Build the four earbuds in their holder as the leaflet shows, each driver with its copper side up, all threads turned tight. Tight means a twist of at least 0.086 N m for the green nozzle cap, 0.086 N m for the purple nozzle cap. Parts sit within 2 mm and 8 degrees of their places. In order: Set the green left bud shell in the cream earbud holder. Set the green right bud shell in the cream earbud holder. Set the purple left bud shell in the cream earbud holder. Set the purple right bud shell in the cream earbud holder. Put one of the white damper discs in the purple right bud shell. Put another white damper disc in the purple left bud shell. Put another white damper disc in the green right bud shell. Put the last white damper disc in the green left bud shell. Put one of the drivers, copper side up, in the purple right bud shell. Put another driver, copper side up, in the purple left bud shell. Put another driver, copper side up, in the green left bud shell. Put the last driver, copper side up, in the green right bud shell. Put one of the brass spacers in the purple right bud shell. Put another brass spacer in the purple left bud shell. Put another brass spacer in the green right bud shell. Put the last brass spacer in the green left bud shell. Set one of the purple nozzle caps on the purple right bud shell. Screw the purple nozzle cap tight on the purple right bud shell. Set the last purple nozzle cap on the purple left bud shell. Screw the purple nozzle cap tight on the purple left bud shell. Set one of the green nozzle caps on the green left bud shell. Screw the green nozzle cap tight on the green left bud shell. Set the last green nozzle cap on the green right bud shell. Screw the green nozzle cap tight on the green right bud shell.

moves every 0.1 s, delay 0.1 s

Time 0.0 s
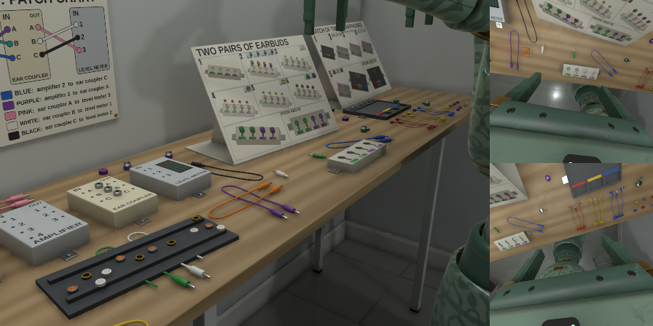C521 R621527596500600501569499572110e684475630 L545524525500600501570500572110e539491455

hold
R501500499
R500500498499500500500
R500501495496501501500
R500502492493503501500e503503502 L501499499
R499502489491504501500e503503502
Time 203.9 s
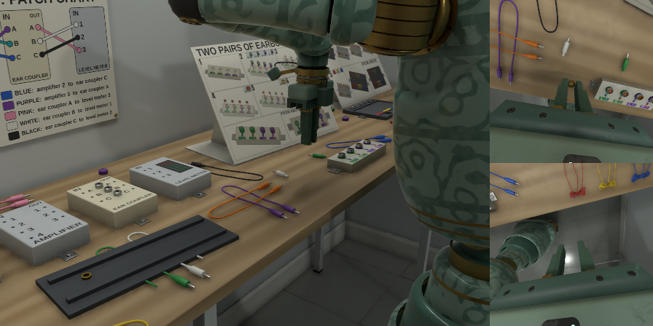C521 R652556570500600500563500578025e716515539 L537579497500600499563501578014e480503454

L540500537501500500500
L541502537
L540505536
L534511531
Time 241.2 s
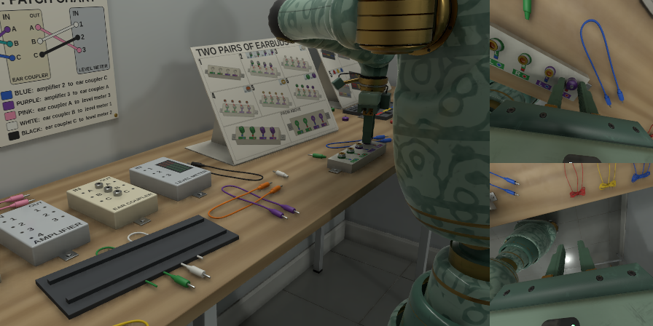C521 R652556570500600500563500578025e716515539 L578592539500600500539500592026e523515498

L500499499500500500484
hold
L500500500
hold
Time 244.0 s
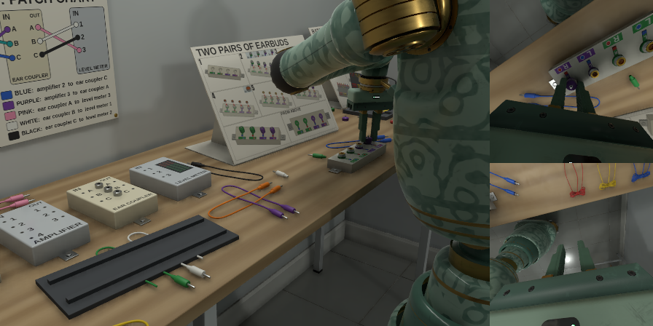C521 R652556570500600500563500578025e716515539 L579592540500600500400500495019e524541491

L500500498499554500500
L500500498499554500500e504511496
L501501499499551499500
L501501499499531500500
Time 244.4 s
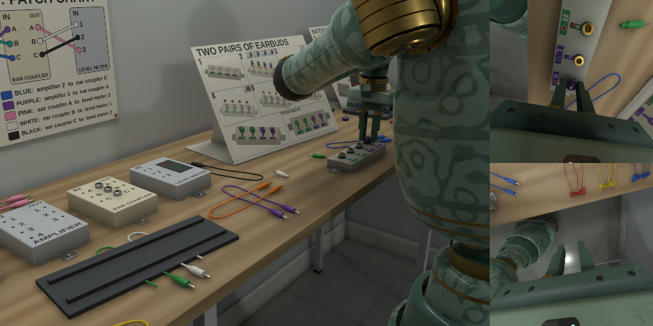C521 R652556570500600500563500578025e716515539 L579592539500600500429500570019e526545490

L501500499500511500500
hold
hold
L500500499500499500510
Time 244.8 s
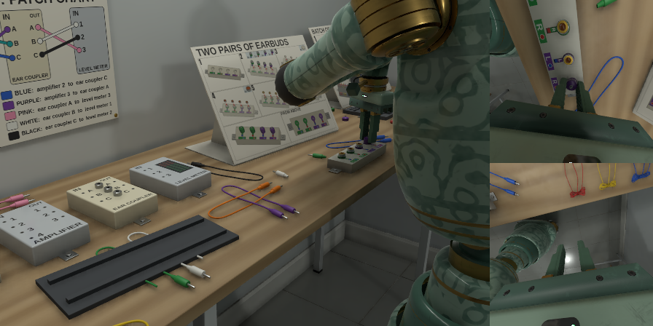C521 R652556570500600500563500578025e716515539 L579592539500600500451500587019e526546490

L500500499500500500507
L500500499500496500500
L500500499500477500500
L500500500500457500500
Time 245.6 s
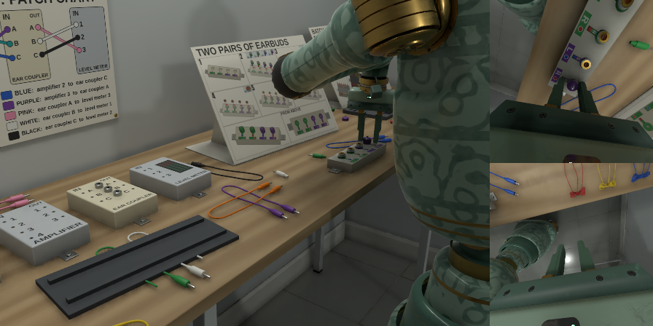C521 R652556570500600500563500578025e716515539 L579592539500600500405500530026e525542491

L499499499500445500500
L500500499501445500500
L500500500501446500500
L500499500500446500500
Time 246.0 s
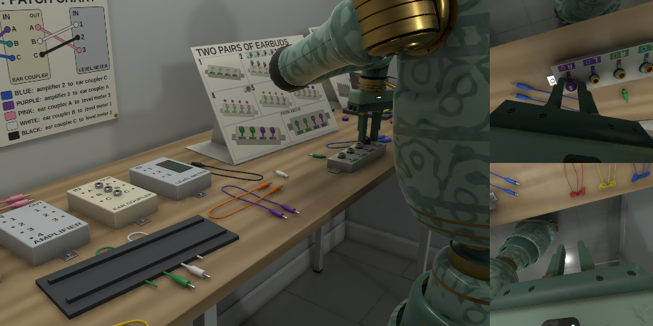C521 R652556570500600500563500578025e716515539 L579592539500600500413500450026e523539492

L500499500500446500500
L500499500500446501500
L500499499500446501500
L500499499500446500500e499492502
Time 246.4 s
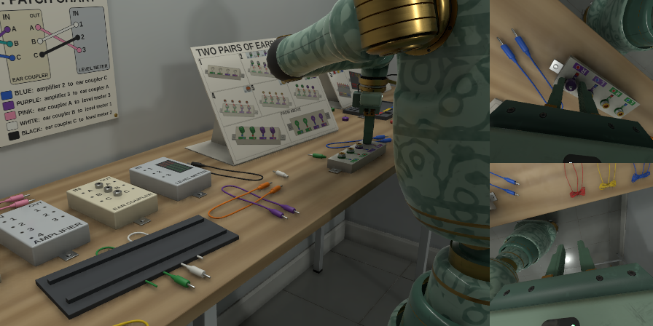C521 R652556570500600500563500578025e716515539 L579592539500600500478500402026e522534494

L500500500500446500500
L499500500501446500500
L500499500501446500500
L500499500500446500500
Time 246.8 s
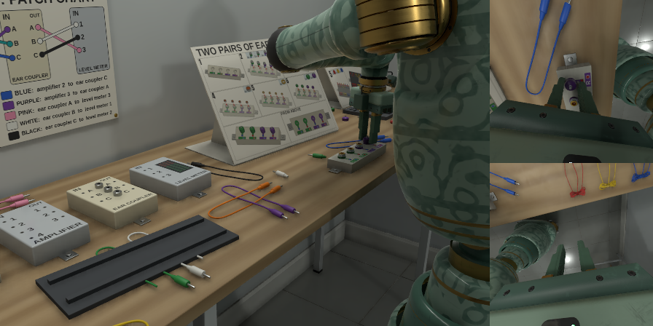C521 R652556570500600500563500578025e716515539 L579592539500600500557500418026e522530495

L500500499500446500500
L500499499500446500500
L500499500500446500500
L500499500501446500500
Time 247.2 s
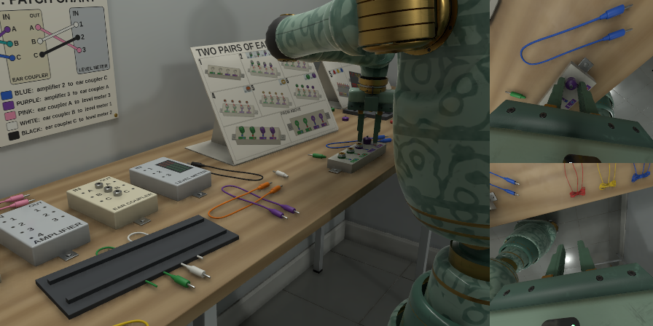C521 R652556570500600500563500578025e716515539 L578592539500600500599500486026e522524496

L500499500501446500500e500490502
L499499499500446500500
L499500499500445500500
L500499500500449500500
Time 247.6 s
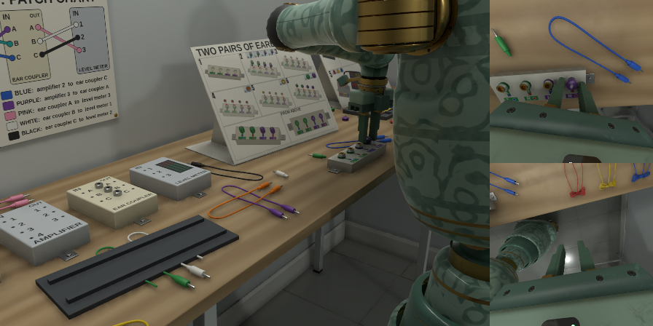C521 R652556570500600500563500578025e716515539 L578592539500600500570500571026e522517498

L500499500500469500500
hold
L500500499500499500500
hold
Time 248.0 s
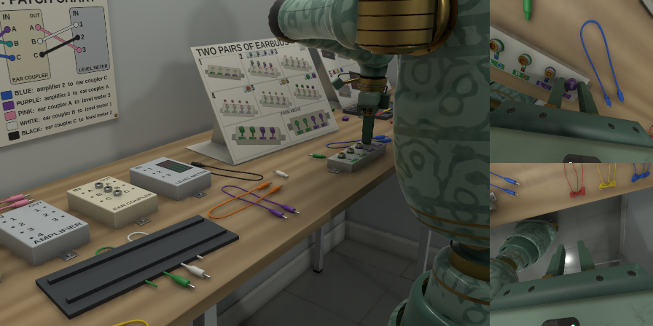C521 R652556570500600500563500578025e716515539 L578592539500600500539500592026e523515498

L500499500500500500484
L500499500
hold
hold
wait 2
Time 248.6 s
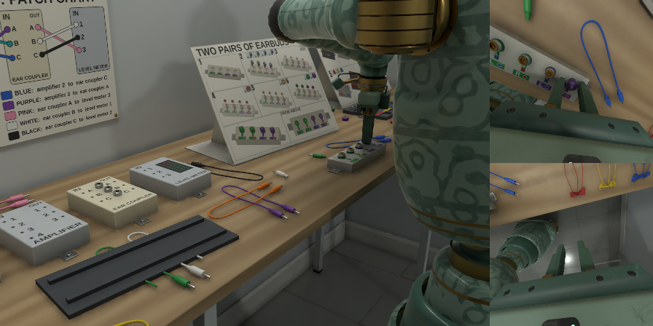C521 R652556570500600500563500578025e716515539 L578592539500600500539500592026e523515498

hold
hold
L500500499500504500500
L500500499500523500500
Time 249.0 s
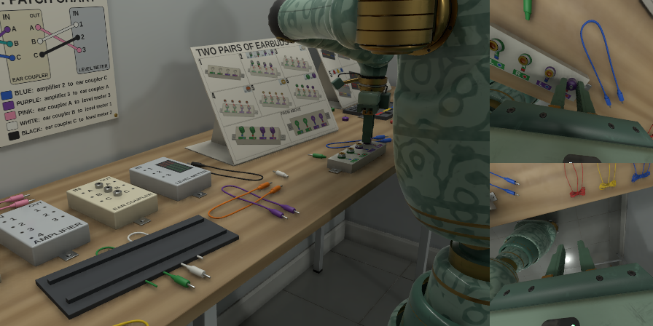C521 R652556570500600500563500578025e716515539 L578592539500600500541500591019e523515498

L500500499500543500500
L500500499500552500500
L500500499499554500500
L500500499499554500500
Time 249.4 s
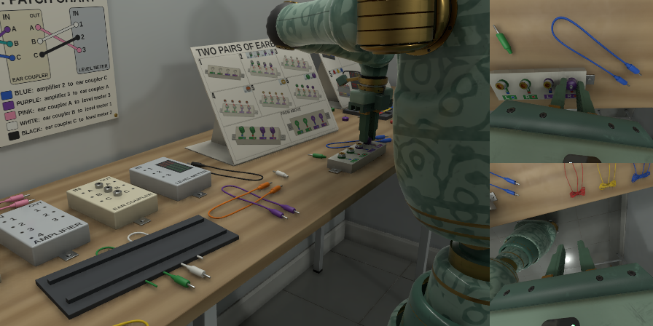C521 R652556570500600500563500578025e716515539 L578592539500600501587500550019e522519497

L500500499499554500500
L500500499499554500500
L500500498499554500500e500516496
L500500498499555500500
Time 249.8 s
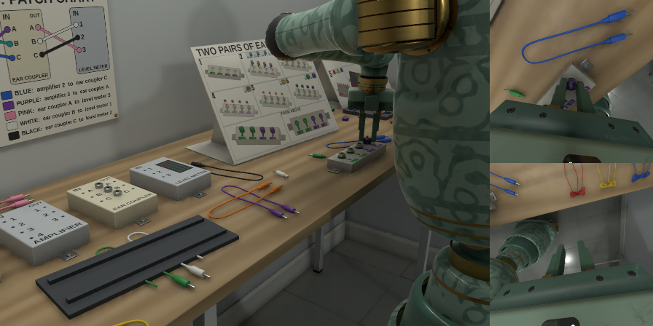C521 R652556570499600500563500578025e716515539 L578592540500600500592500461019e521526496

L500501498499555500500
L500501498499554500500
L500500498499554500500
L500500498499554500500
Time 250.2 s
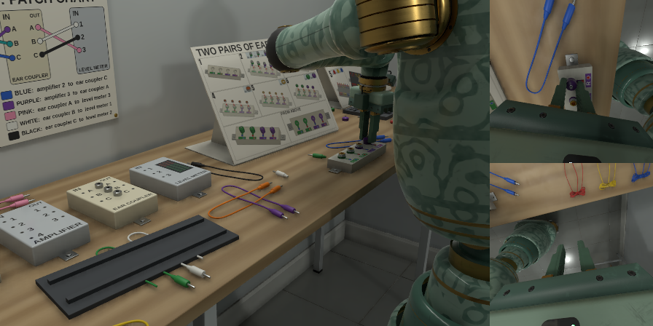C521 R652556570500600500563500578025e716515539 L579592540500600501533501406019e522531494

L500500498499554500500
L500500498499554500500
L500500498499554500500
L500500499499554500500e503513497
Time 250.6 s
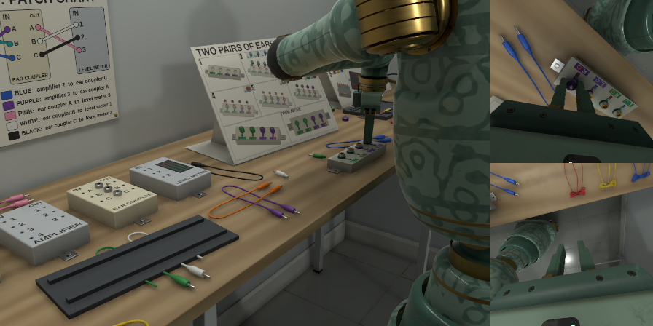C521 R652556570500600500563500578025e716515539 L579592539500600500462500407019e522534493

L500500499499554500500
L499500499499554500500
L500501499499554500500
L500500499500554500500
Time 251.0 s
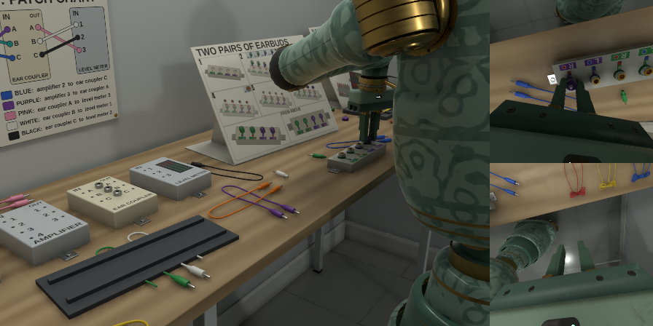C521 R652556570500600500563500578025e716515539 L579592539500600500406500465019e523539492

L500500499500555499500
L500500499499555499500
L500501499499554500500e505511496
L500501499500554500500
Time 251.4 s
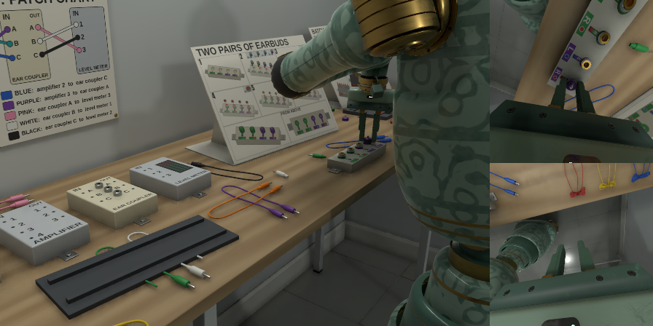C521 R652556570500600500563500578025e716515539 L578592539500600500411500545019e524543491

L500501499500550500500
L501501499499531500500
L501501499499511500500
hold
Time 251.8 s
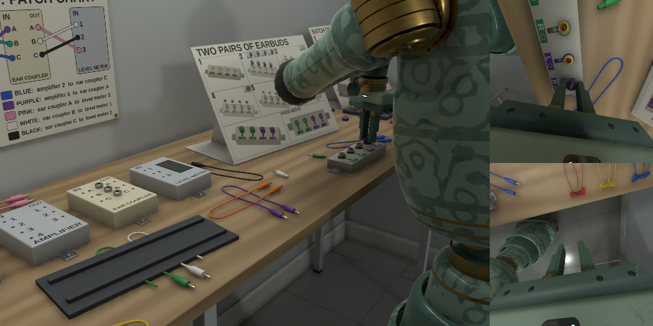C521 R652556570500600500563500578025e716515539 L578592539500600500451500587019e526546490

hold
L501501499500500500510
L501501499500500500507
hold
hold
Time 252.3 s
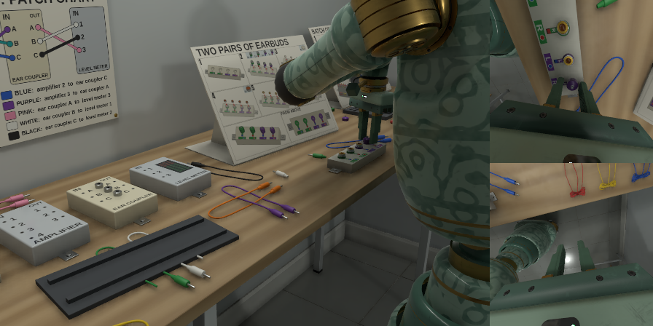C521 R652556570500600500563500578025e716515539 L578592539500600500452500587028e526546490

L500499500500496500500
L500499500500477500500
L500499500501456500500
L500499500501447500500e497494501
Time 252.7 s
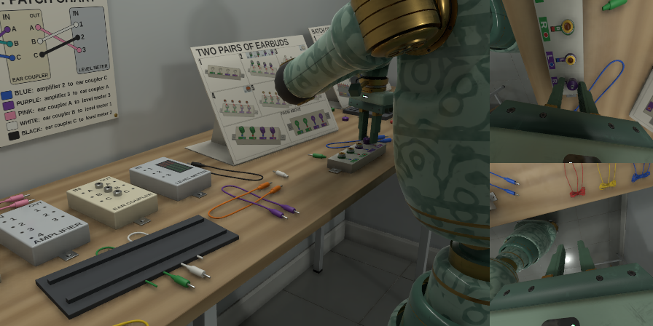C521 R652556570500600500563500578025e716515539 L579592539500600500439500579026e526545490

L499499500500446500500
L500500499500446501500
L500500499501446501500
L500500500501446500500
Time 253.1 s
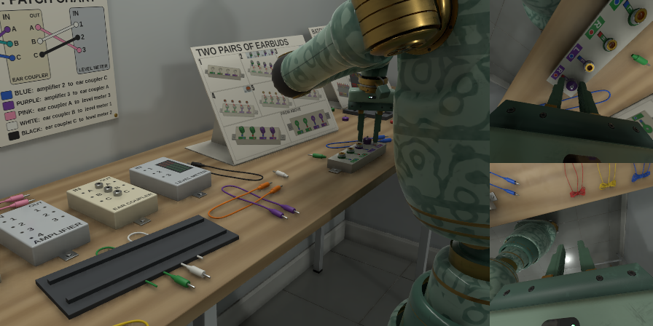C521 R652556570500600500563500578025e716515539 L579592539500600500400500510026e525542491

L499500500500445500500
L499499500500445500500
L500499499500446500500e498493503
L500499499500446500500
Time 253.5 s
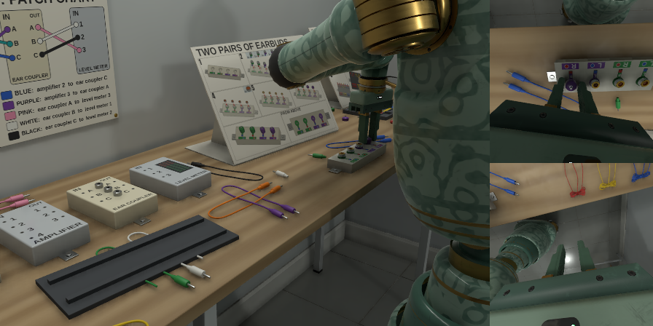C521 R652556570500600500563500578025e716515539 L578592539500600500426500433026e523537492

L500500500500446501500
L500499500500446501500
L500499499501446500500
L500499499501446500500
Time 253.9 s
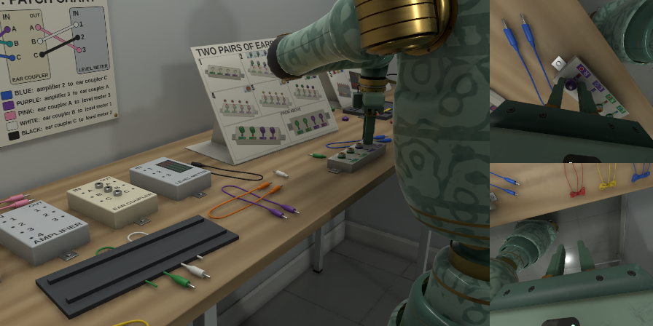C521 R652556570500600500563500578025e716515539 L578592539500600500499500400026e522533494

L500500500500446500500
L500500500500446500500
L500499500500446500500e500492502
L500499500500446500500
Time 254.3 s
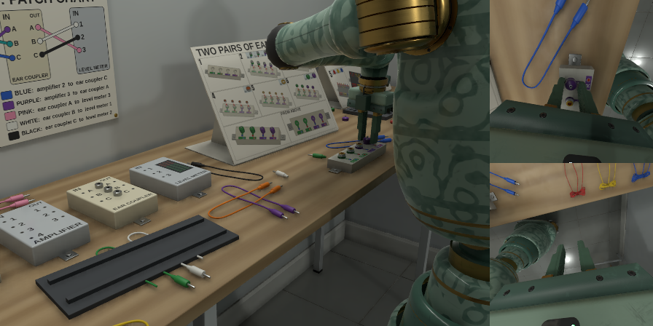C521 R652556570500600500563500578025e716515539 L578593539500600500572500431026e521528495

L500500499500446500500
L500500499500446500500
L500499500501446500500
L500499500501446500500
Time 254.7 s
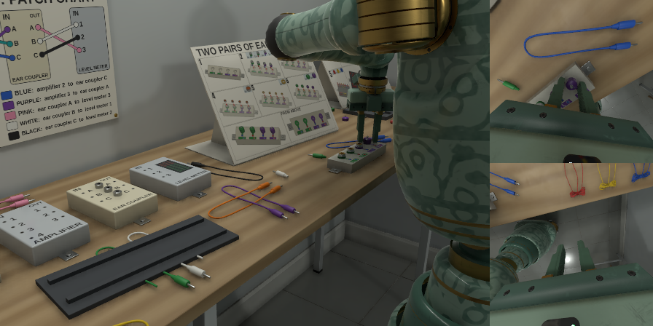C521 R652556570500600500563500578025e716515539 L578593539500600500600500506026e522524496

L501499499500446500500
L500499500500445500500
L500499500500449500500
L500500499500469500500
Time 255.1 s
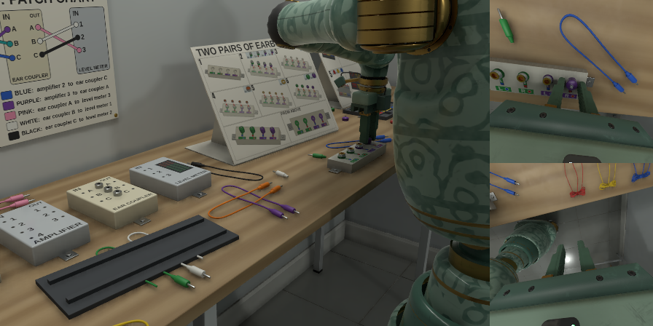C521 R652556570500600500563500578025e716515539 L578593539500600500563500578026e523518498

L500499500500489500500
L500499500
hold
L500500499500501500484
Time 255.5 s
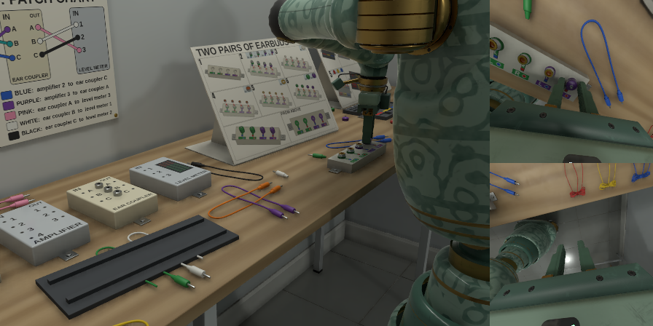C521 R652556570500600500563500578025e716515539 L578593539500600500538500593026e523515498

hold
hold
hold
L500500500500504500500
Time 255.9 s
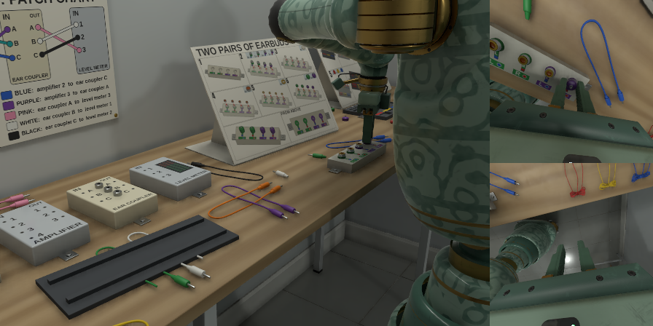C521 R652556570500600500563500578025e716515539 L578592539500600500539500592019e523515498

L500500500500523500500
L500501499500543500500
L500500499500552500500
L500500499500554500500
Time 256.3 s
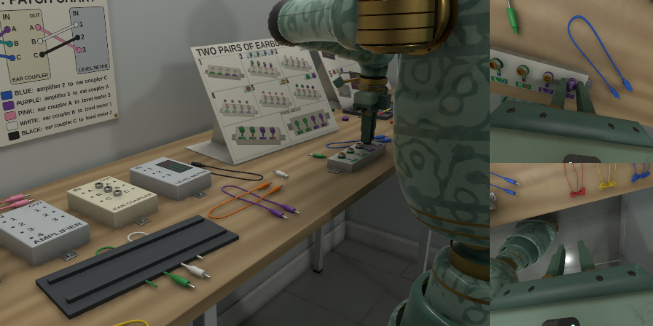C521 R652556570500600500563500578025e716515539 L578592539500600500567500574019e523518498

L500501499499554500500e498517496
L500501499499555500500
L500501499499554499500
L500501499499554499500
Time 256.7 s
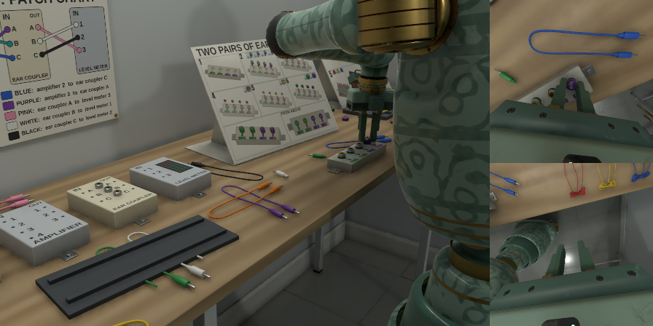C521 R652556570500600500563500578025e716515539 L578592539500600500600500500019e522524496

L500501499499554500500
L500501498499554500500
L500501498499554500500
L500501498499555500500
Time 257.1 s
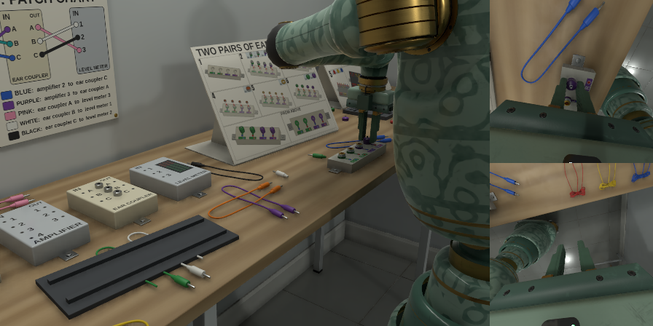C521 R652556570500600500563500578025e716515539 L578592540500600500561500420019e522530495

L500501498499555500500
L500501498499554500500
L500501498499554500500e502514496
L500501498499554500500
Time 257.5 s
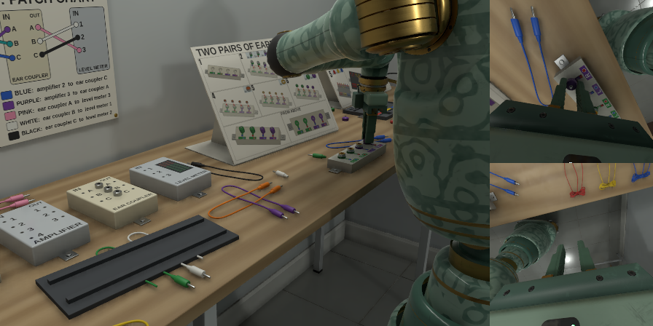C521 R652556570500600500563500578025e716515539 L579592540500600500493500400019e522533494

L500501498499554500500
L500501498499555500500
L499501498499555500500
L499501498499555500500
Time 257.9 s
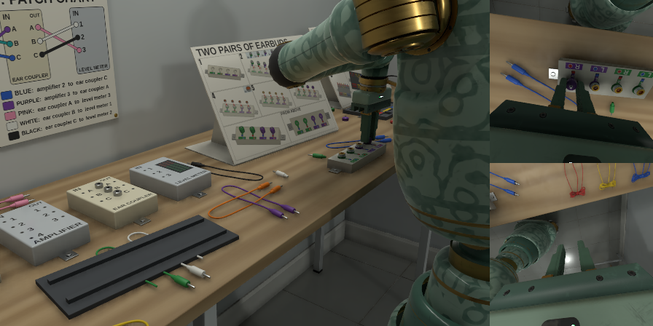C521 R652556570500600500563500578025e716515539 L579592540500600500422500438019e523538492

L499501498499555500500
L499501498499555500500e504512496
L500501498499555500500
L500500499500555500500
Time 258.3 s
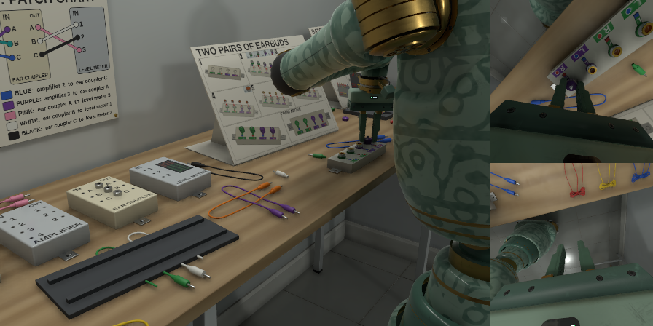C521 R652556570500600500563500578025e716515539 L578592539500600500401500515020e524542491

L501500500500555499500
L501500499499551499500
L501500499499532500500
hold
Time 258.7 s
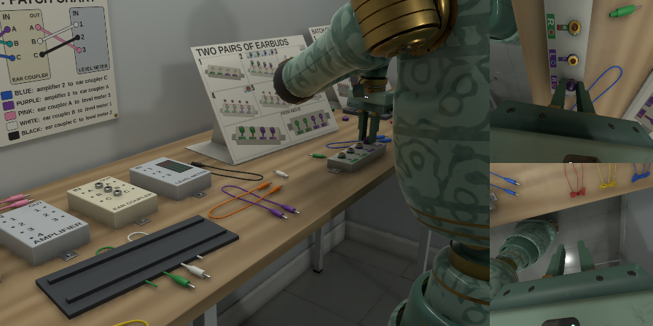C521 R651556570500600500563500578025e716515539 L578592539500600500442500581019e526545490

L502500499500503499500
hold
hold
L502500499500500500510
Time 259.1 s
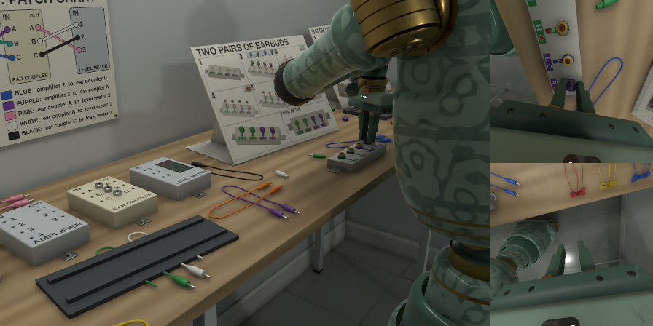C521 R651556570500600500563500578025e716515539 L578592539500600500451500587019e526546490

hold
hold
hold
hold
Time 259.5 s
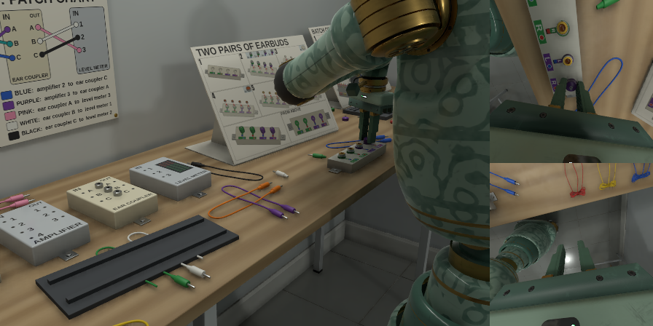C521 R652556570500600500563500578025e716515539 L578592539499600500451499587025e526546490

hold
hold
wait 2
R500500500500500500507 L500488499
L499474499500498500500
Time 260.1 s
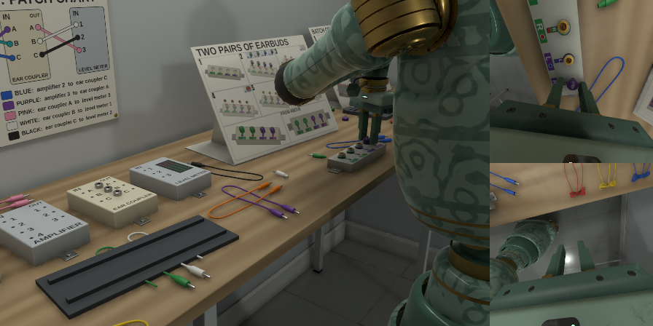C521 R652556570500600500563500578025e716515539 L579592539500600500451500587029e526546490

R500499499 L497464498500494500500
L493460493500491500500
L482465482499489500500
L472474472499487500500e463479486
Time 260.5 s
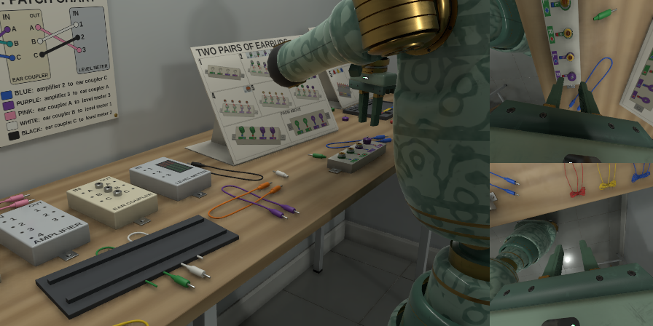C521 R652556570500600500563500578032e716515539 L577578538500600501444499583029e521535493

L465483466500487500500e458487477
L463490463499487500500
L463493462499487500500
L463493462499487500500
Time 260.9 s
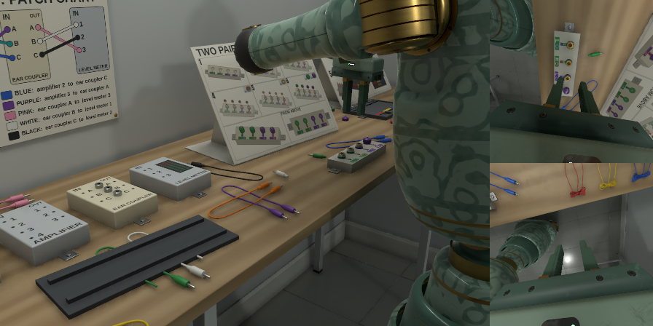C521 R652556570500600500563500578032e716515539 L563570524500600501430499571029e504528484

L462493462499487500500
L462493462499487500500
L463493461498487500500
L463493462498487500500e474493450
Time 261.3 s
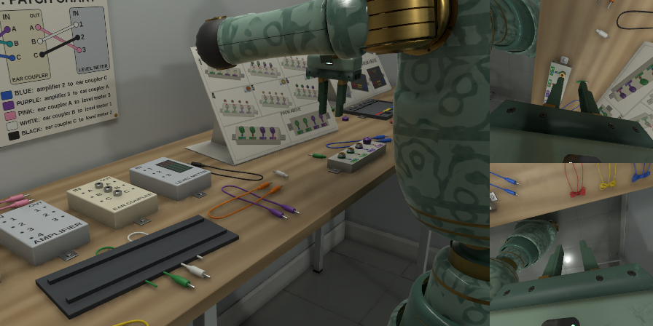C521 R652556570499600500563500578032e716515539 L546567508500600501417499556029e487523467

L462493462499487500500
L462493462499487500500
L462493461499487500500
L462493462499487501500
